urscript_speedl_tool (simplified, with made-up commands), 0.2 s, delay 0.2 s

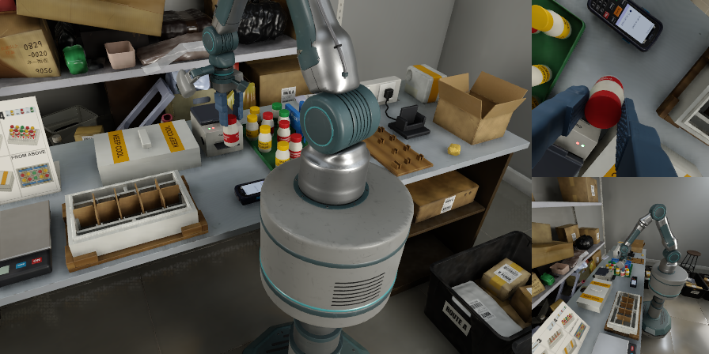R -117 578 1102, 1 100 0, -75 1 -66, 37. Base. Camera 790, 1 58 81, 100 -1 0

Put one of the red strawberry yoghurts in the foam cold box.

speedl(in_tool([-0.024, 0.233, 0.002, -0.04, 0.01, 0.15]), a=5)
rq_move(171)
set_base([0.000, 0.000, 0.00])
